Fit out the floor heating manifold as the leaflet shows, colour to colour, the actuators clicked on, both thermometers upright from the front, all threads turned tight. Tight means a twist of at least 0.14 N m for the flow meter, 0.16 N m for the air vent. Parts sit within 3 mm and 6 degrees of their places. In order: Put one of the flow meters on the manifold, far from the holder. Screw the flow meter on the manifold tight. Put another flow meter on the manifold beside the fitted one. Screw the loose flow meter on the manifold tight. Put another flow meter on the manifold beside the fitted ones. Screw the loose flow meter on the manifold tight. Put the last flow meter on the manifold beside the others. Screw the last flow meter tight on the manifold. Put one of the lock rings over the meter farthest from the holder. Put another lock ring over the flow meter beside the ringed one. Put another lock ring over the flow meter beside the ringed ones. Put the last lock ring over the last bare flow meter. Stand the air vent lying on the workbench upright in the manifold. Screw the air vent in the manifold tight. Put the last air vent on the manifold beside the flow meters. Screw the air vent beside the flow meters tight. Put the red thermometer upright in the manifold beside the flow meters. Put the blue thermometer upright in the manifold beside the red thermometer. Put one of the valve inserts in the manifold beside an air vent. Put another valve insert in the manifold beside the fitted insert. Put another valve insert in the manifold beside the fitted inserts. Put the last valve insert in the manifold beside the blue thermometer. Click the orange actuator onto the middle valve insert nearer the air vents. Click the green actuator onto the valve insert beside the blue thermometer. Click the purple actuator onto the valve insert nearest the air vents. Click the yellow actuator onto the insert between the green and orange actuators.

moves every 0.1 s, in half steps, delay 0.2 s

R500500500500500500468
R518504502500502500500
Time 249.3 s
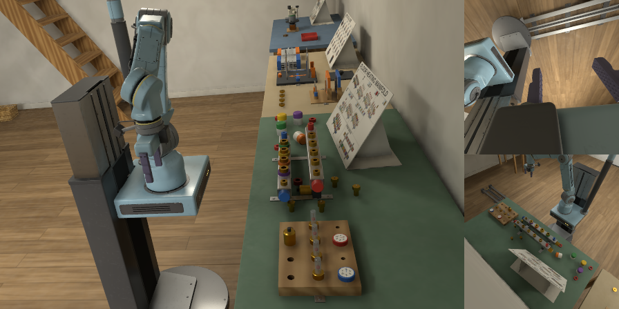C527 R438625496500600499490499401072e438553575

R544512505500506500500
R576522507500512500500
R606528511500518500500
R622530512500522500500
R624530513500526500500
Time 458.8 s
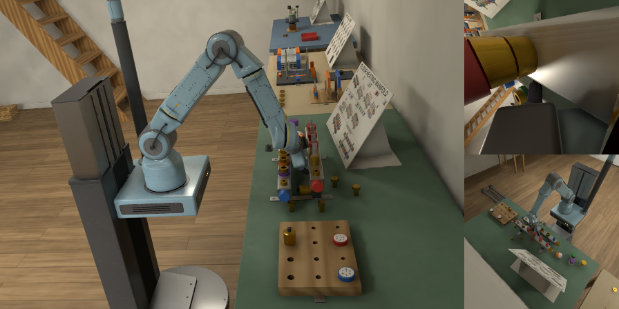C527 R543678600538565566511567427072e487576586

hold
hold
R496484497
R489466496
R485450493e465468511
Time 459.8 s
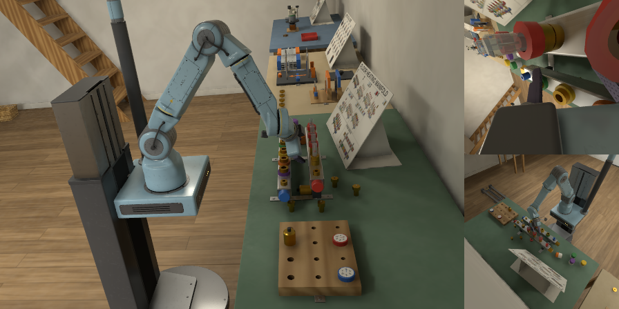C527 R540664597540567563499569428072e477568589

R501456496503540547500
R500458498503540547500
R501458496503542546500
R501458494501548545500
R501458494499550547500
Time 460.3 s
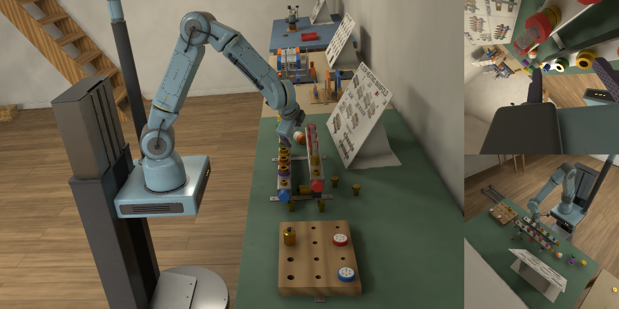C527 R540650596529579553445559441072e468561598

R501458494497552546500
R504460493495558546500
R504458493493562545500
R506458489491566547500e515512538
R509456484487572546500e524518542
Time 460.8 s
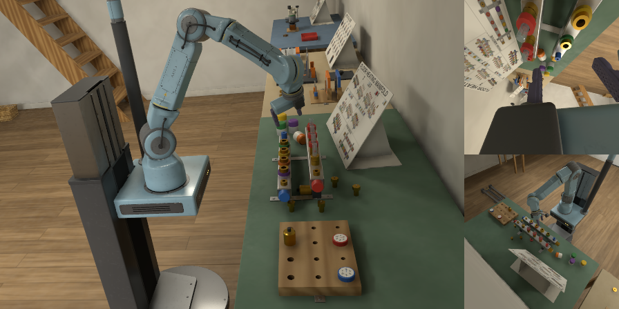C527 R540639594516591539405525481072e465560605

R516456481483578545500
R528460471477588544500
R540478463471592543500
R548506457466596538500
R552538453463594531500
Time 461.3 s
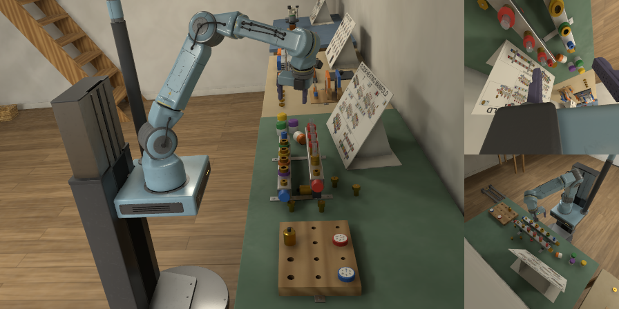C527 R545627588497598519416487553072e473566615

R553568451460590527500
R554592454465574520500
R551608461482538509500e576602495
R544620466
R534628472
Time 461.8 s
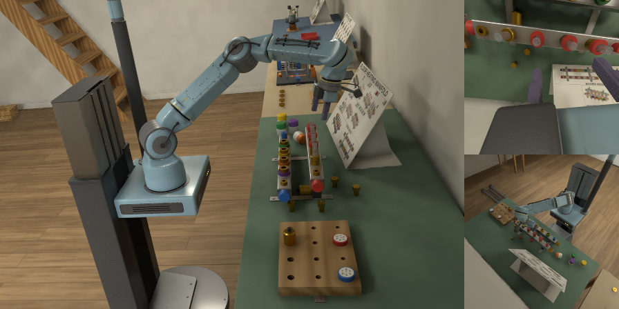C527 R559641576477597496482499598072e498591619

R520624482498500508500
R504608491496500532500
R495590497494498552500
R487572495493500544500
R482554496495500524500
